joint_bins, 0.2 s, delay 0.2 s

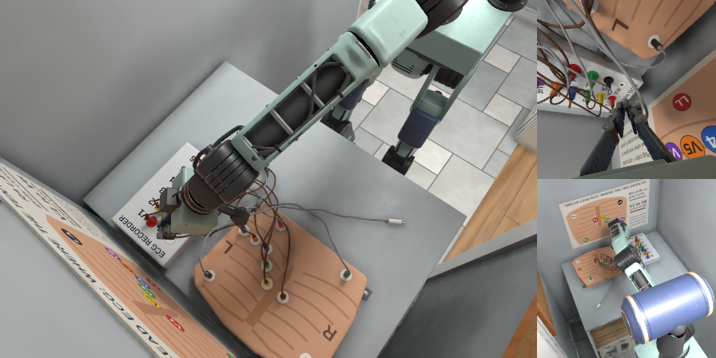R joints -14 63 -35 57 7 40 46, 795 -137 130, 39 -41 -82, 74 68 1, 11. Torso joints 395. Base. Camera 800 171 828, -28 -28 -92, -61 79 -5

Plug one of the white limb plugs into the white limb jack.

134 147 121 91 129 159 156 0 128 128 128 128
